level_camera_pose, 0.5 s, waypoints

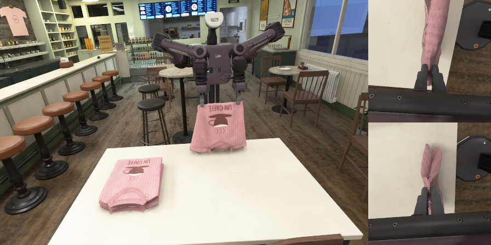R 76 416 1138, 0 100 -1, -1 1 100, 5. L 282 416 1141, 0 100 0, -2 0 100, 7. Base. Camera 752, -3 42 91, 100 7 0
R519604535500600499499501600005 L571604535500600500498500600007 B500500500

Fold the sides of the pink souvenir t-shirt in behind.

R520596530501600500499500600002 L572596531500600500498500600008
